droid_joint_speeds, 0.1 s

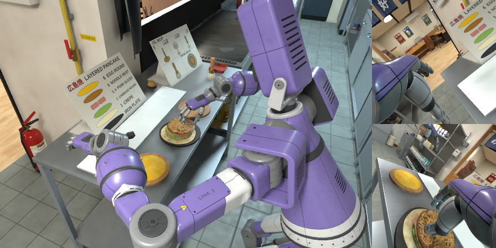R joints 78 64 -60 119 80 -37 -10, 488 -120 104, 20 25 -95, 52 79 32, 44, tips 15 18 125, 21 76 126, 4 76 126, -13 77 122. L joints 103 73 -73 107 50 -49 46, 602 336 190, 34 0 -94, -94 0 -34, 96, tips 15 12 123, 21 -106 124, 4 -106 125, -13 -107 122. Torso joints 424. Base. Camera -31 699 824, 44 -67 -60, -83 -56 2

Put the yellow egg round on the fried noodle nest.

[0.37, -0.79, -0.29, -0.14, -0.56, -0.61, 0.50, 0.49, 0.000, -0.015, 0.000, 0.000, 0.011, 0.000, 0.000, 0.011, 0.000, 0.000, 0.011, 0.000, 0.01, 0.01, 0.01, 0.01, 0.01, -0.01, -0.01, 0.00, 0.000, 0.000, 0.000, 0.000, 0.000, 0.000, 0.000, 0.000, 0.000, 0.000, 0.000, 0.000, -0.004, 0.000, 0.000, 0.00]
